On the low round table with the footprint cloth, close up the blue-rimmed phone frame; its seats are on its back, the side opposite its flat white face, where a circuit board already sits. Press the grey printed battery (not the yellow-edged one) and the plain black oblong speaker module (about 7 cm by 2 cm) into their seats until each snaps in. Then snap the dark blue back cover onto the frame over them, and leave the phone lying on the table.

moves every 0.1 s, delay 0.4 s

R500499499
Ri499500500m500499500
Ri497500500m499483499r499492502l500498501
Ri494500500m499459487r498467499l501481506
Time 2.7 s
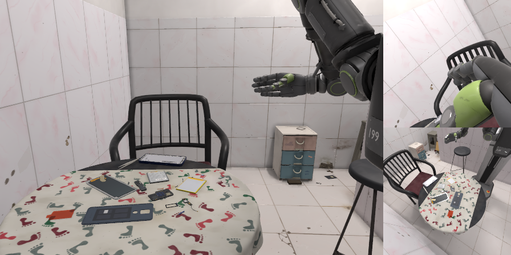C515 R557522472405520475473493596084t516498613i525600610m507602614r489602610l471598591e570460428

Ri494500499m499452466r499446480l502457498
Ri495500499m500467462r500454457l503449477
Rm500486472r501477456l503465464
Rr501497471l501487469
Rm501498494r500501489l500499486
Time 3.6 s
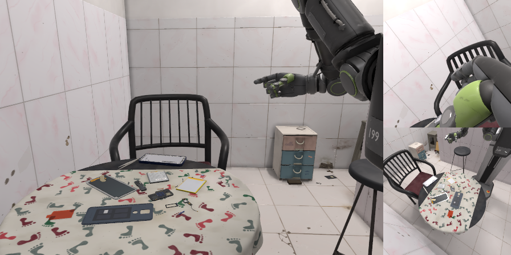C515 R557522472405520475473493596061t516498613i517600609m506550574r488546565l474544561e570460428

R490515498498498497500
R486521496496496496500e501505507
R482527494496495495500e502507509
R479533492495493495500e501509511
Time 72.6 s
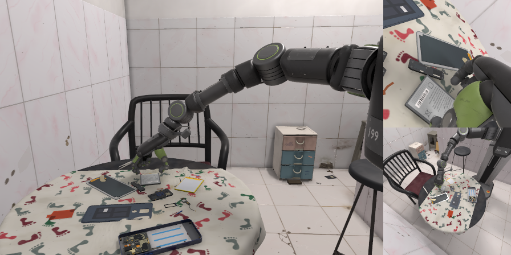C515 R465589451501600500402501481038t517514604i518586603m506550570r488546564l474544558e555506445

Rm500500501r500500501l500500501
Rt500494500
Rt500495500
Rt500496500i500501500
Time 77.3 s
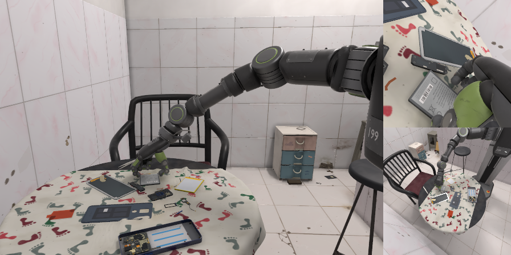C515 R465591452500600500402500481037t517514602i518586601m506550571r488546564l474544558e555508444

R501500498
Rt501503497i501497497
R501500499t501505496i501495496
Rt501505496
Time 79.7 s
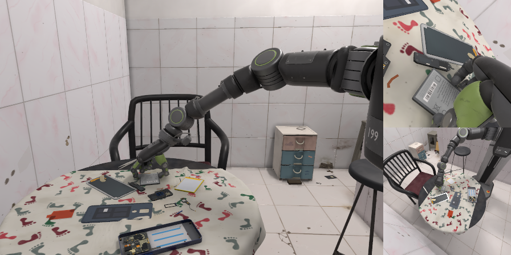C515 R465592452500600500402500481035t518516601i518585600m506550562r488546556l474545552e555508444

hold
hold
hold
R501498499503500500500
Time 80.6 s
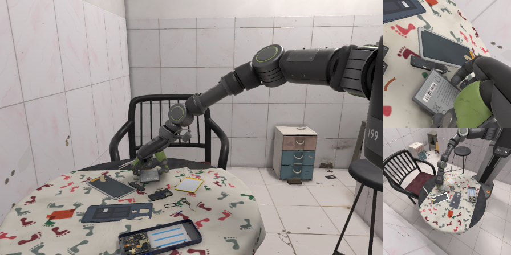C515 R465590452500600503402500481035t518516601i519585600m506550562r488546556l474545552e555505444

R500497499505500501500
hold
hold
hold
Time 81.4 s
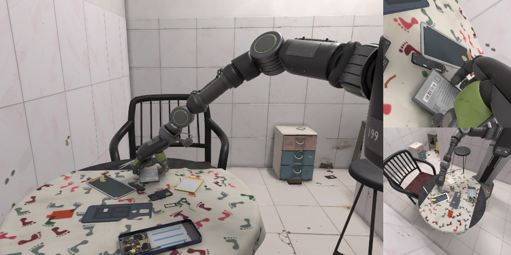C515 R465589452497599517402500481035t518516601i519585600m506550562r488546556l474545552e553498442

R498499504498499503500
R499499504
R499499503499499503500
R498498503499500502500
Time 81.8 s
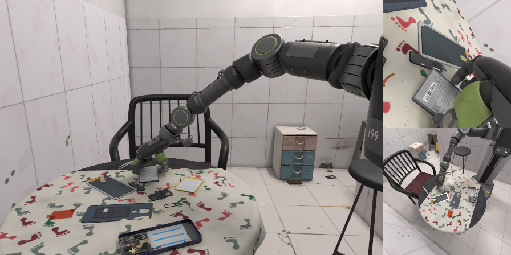C515 R464589453495599515402498481035t518516601i519585600m506550562r488546556l474545552e554500443

R499499502499500502500
hold
hold
R500498499500500500500t501508498m500500499r500501499l500501499
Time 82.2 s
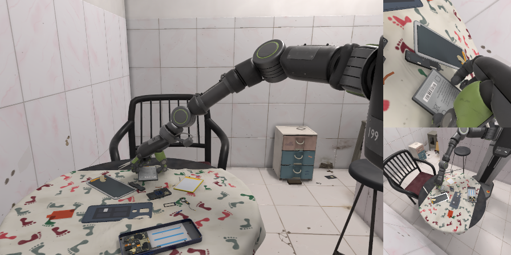C515 R463589454491599513402494480035t518516601i519585600m506550562r488546556l474545552e556504445

hold
hold
R501499499
hold
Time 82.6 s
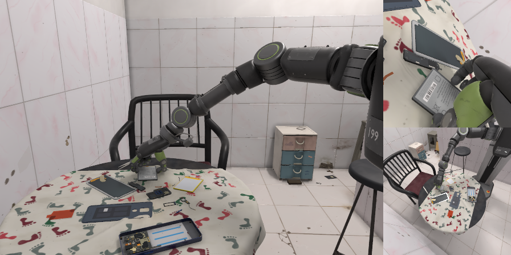C515 R463589455490599512402493480035t518516601i519585600m506550562r488547556l474545551e556505445

R500499499
R499499499
R497499498
R497498498
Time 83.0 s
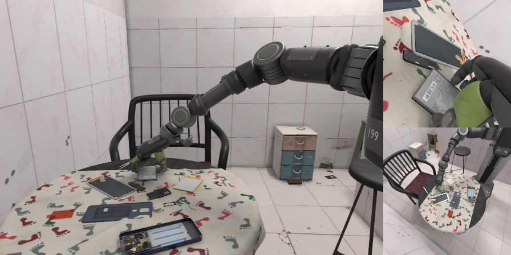C515 R463589455491599512402493480035t519516601i519585600m506550561r488547556l474546551e556505445

R497498498
R497498499
R497499499
hold
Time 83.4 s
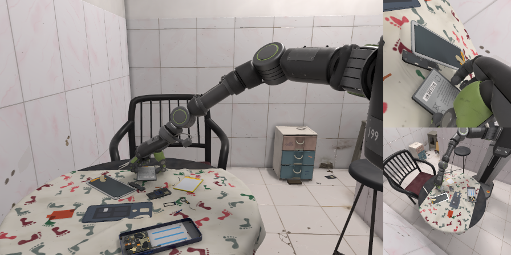C515 R462589454491599512402493480035t519516601i519584600m506550561r488547556l474546551e555505445

hold
hold
hold
R501498497
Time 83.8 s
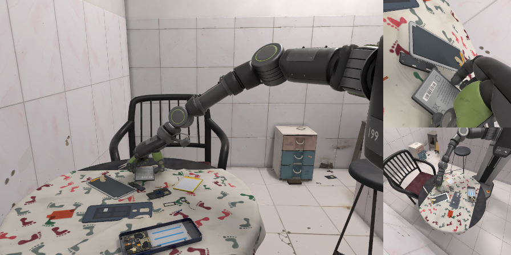C515 R461589454491599512402493480035t519516601i519584600m506550561r488547556l474546551e554506444

R500498495
R499498495
R498498496
R498498497
R497498498
R497499498
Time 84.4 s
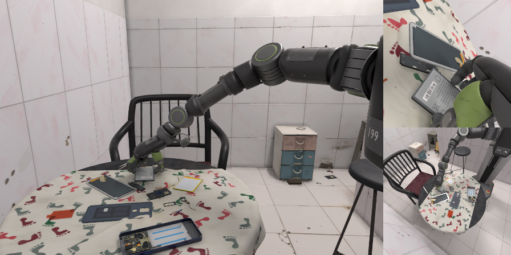C515 R461589453491599512402493480035t519516601i519584600m506550561r488547556l474546551e554505444

R497499498
R498499498
hold
hold
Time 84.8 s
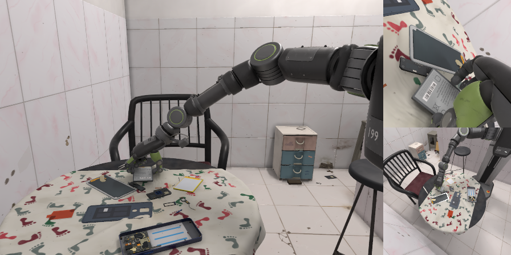C515 R460589453491599512402493480035t519516601i519584600m506550561r488547556l474546551e553505443

hold
hold
hold
hold
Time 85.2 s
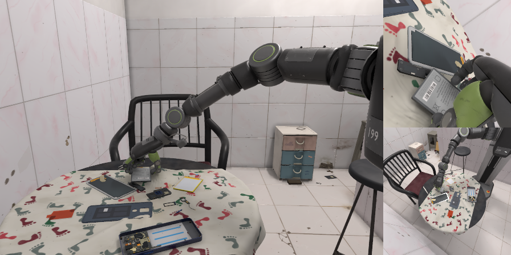C515 R459589452491599512402493480035t519516601i519584600m506550561r488547556l474546551e553505442

R501498502
R500498505
R500499506
R500499506
R500499505
R500498505
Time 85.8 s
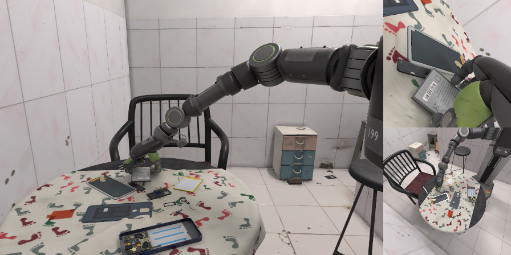C515 R459589453491599512402493480035t519516601i519584600m506550561r488547556l474546551e553506443

R500498503t499508498r500501499
hold
hold
hold
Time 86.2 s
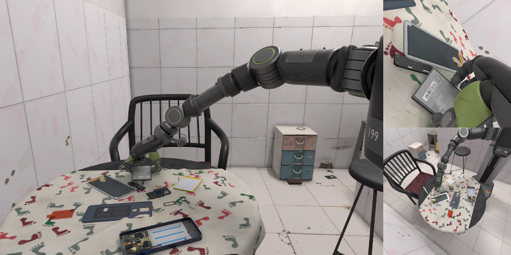C515 R459589455491599512402493480035t519516601i519584600m506550561r488547556l474546551e553508443

hold
hold
hold
hold
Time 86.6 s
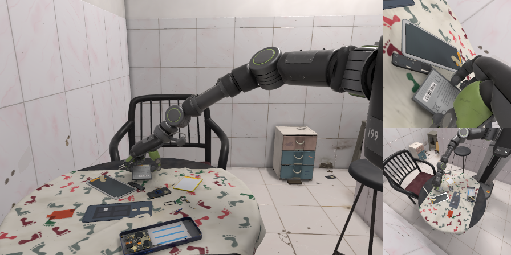C515 R458589456491599512402493480035t518516601i519585600m506550561r488548555l474546551e553508443

hold
R504483492495492505500
R508467484492484511500
R513463474496478514500
R516472463503475512500
R517481453508473510500
R518486450511473509500
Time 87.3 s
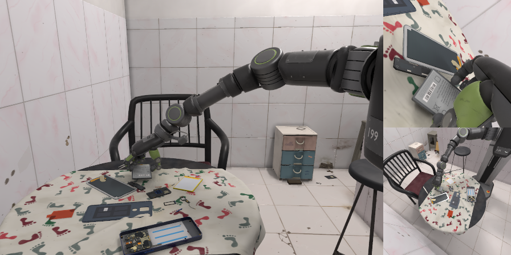C515 R459584453484599506405486472035t518516601i519585600m506550561r488548555l474546551e558508446

R518488450511473508500
R518490450510474507500
R517493452509473504500
R517497454508473501500e498501500
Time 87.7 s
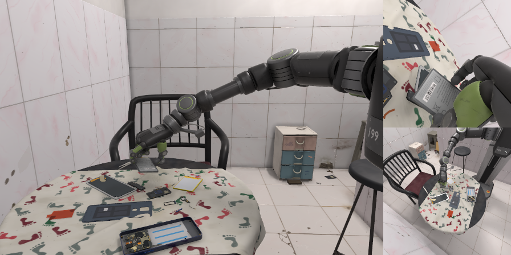C515 R465575437468595505423477440035t518516601i519585600m506550561r488548555l474546551e569508451

R515500456507473498500e490501498
R515503457506473495500e483500494
R514505458505473492500e476499491
R513507459504473490500
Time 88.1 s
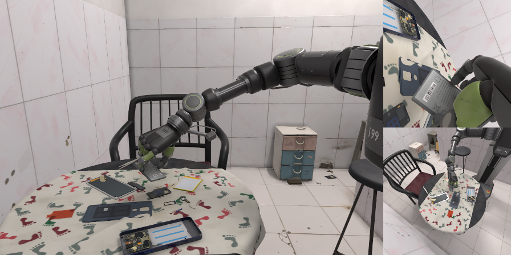C515 R472573419460591504451482415035t518516601i519585600m506550561r488548555l474546551e571507452

R512509460504473488500
R512509461505473488500
R512510461505473488500
R512510461504473488500
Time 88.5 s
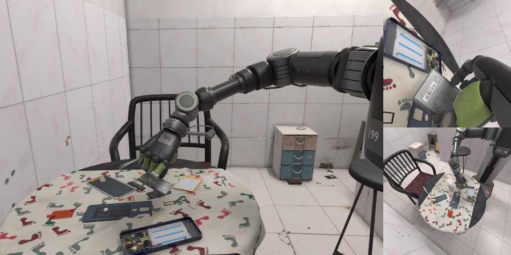C515 R478575403468595498484492402035t518516601i519585600m506550561r488548555l474546551e563507449

R511512465504476490500
R509514472503482492500
R506520483502489495500
R502522493
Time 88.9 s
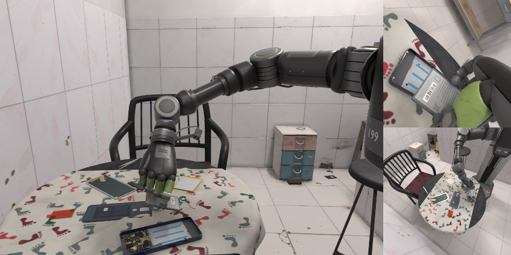C515 R483579388485599495520498402035t518516601i519585600m506550561r488548555l474546551e548508439

R501516499
hold
hold
hold
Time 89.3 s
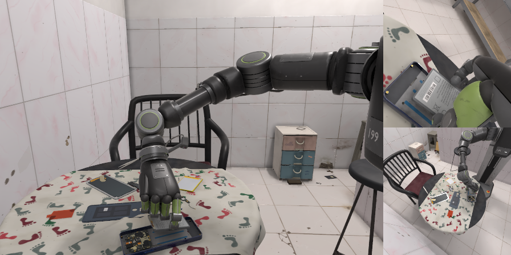C515 R485587380494600496537498407035t518516601i519585600m506550561r488548555l474546551e540511430

R501501501
R501503502500501500500
R501504502
R501504500
hold
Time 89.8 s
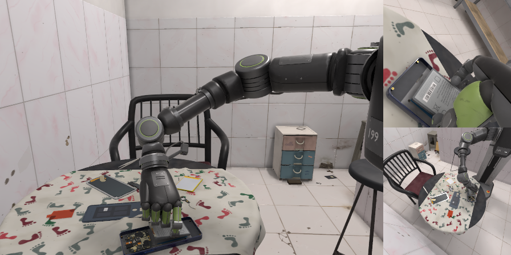C515 R485589380494600496537498407035t518516601i519585600m506550561r488548555l474546551e540512430

R501501499
hold
hold
Rt502513498i501488497m500500501r500500501l500500501
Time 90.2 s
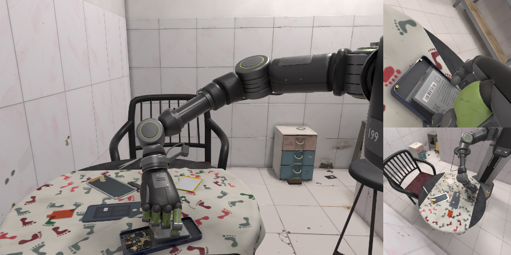C515 R486590381494600496536498407035t518516601i519585600m506550561r488548555l474546551e540513430

R501500499t502519495i502483495
Ri502482495
Rt501515497i501486497
R501499500t500505499i500495499
Rt500500501i500501501
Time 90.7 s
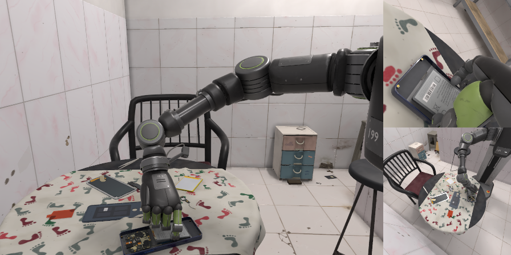C515 R486591381494600496536498407035t518516601i518584600m506550561r488548556l474546551e540513430

R501498500t500499502i500502502
R500497499t500498503i500502503
R500497499
R500495499t500497502
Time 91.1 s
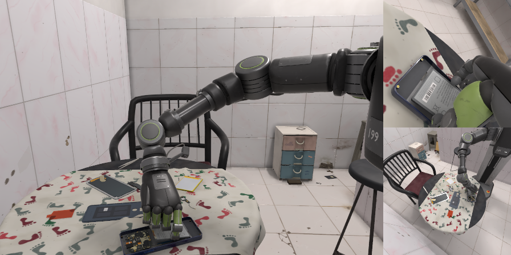C515 R486591381494600496536498407035t518516602i518584600m506550562r488548556l474546551e540513430

R501491500t499497502
R501486500t499499501i499501501m500500501r500499501l500499501
R501482499m500500505r500500503l500500502
R500481499t500500499m500499506r500499504l500499504
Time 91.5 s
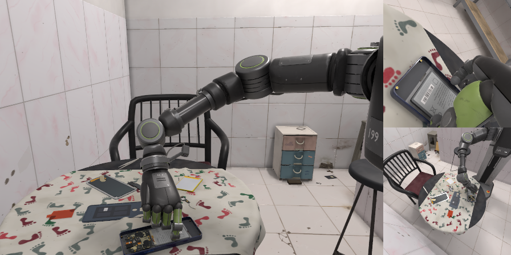C515 R486590381494600496536498407038t518514604i518586603m506550562r488548556l474546551e540512430

R500487499m500500506r500500503
Rm500500504r500499505l500499503
Rm500501503l500499503
Rr500499503
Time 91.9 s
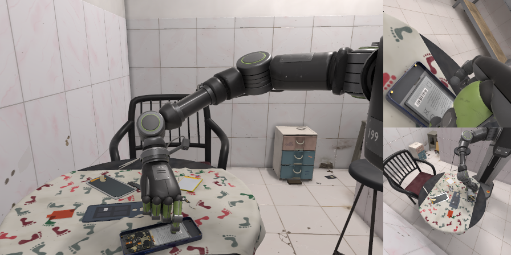C515 R486584381494600496536498407039t517513605i517588604m506550566r488548558l474545553e541509431

Rm500500501
Rt504501501i500502500m500500501
Rt524514502i502513500m500500512r500500506l500500501
Rt543534495i504526496m498525536r498508527l499501512
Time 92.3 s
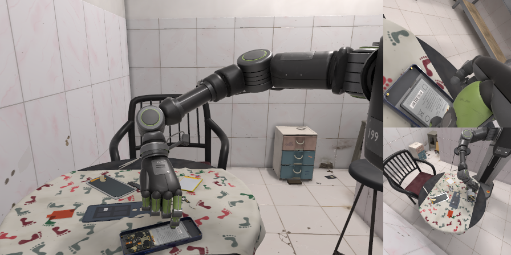C515 R486582381494600496536498407040t517513605i517588604m506550570r488546563l474544557e541509432

Rt545554480i508536487m498567535r496541542l493520532
Rt523564466i507531483m499584512r493576525l485553529
Rt498553468i508519487m501567490r494576501l485563511
Ri505508493r498550485l489549492
Rt489512493i502500501m500508493r501514492l496521489
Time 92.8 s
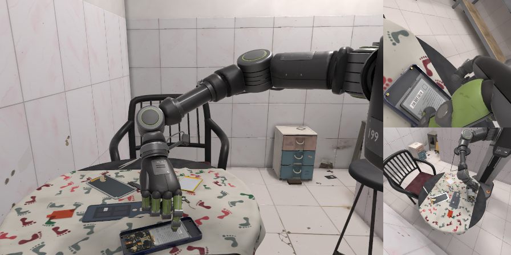C515 R486583381494600496536498407035t549530606i519606603m505557595r488547579l474543564e541509432

Rt494497504i495481516m499483510r501498502l499505496
Rt492484510i492455525m499442512r502465514l502484508
Rt483474511i493433520m501423489r504432499l508455507
Rt473466504i498440508m502435467r505428471l513439484
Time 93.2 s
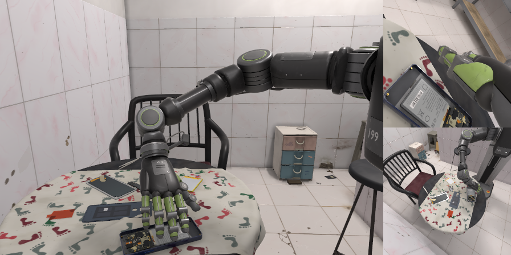C515 R486582381494600496536498407028t560589571i528631588m505635597r481627593l459605584e541509432

Rt474470497i500461499m502467465r505453461l511453469
Rt481479497r502483471l508479472
Rt491491496l504496487
Rt493496496i501495499m500499495r500499495l502499496
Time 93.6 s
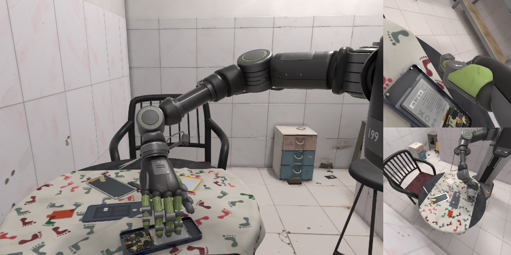C515 R486583381494600496536498407000t547574581i520581613m505569602r484577604l463579592e541509432

R500500500499506499500r500500496l501500496
R500503500497516498500t499499498i500499500
R500506500495525496500t499500498i500498500r500500498e515506516
R500507500493528495500
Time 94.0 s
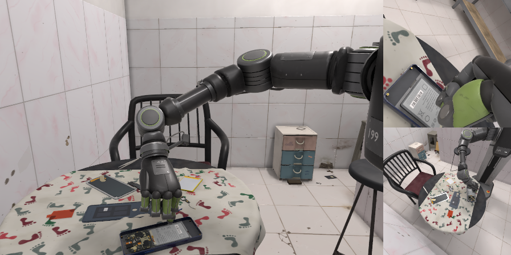C515 R486582381494600496536498407000t525548579i520556611m506551574r488546568l473544562e541509432

R499508500493527496500
R499509500494523496500
R500511500496516497500
R501512499
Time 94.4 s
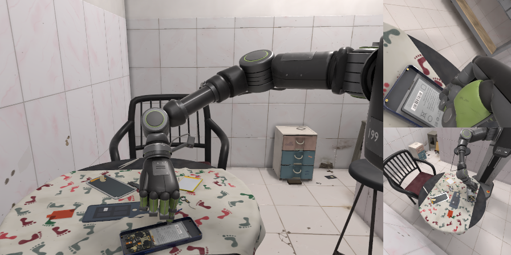C515 R486584381496600492514493401000t523546577i521553610m506550571r488546564l474544558e546510436

R501512499
R501509499
R500507499
R501510500
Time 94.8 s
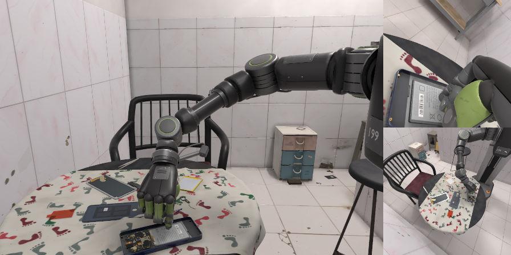C515 R485588381498599486486486402000t522545576i521552610m506550571r488546564l474544558e549512439

R501511500501500500500i500502501
R501512501i500502501
R502508501
R502502501i499503501
